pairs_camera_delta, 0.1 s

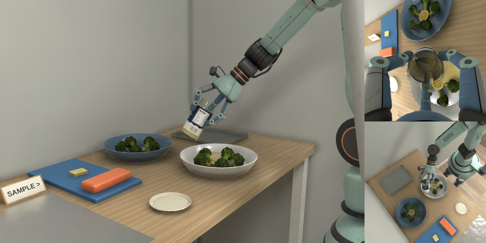R 61 -23 1143, -68 69 22, 72 59 36, 53, tips 0 -33 146, 29 18 146, -31 20 146. Base. Camera 1238, -1 -97 -23

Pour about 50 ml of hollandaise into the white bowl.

position x=+17 y=-6 z=+3 rotation rx=+2.5 ry=+4.6 rz=-7.3 grip=-14 thumb thumb_x=+0 thumb_y=+30 thumb_z=-13 index index_x=-35 index_y=-21 index_z=-20 middle middle_x=+37 middle_y=-23 middle_z=-21
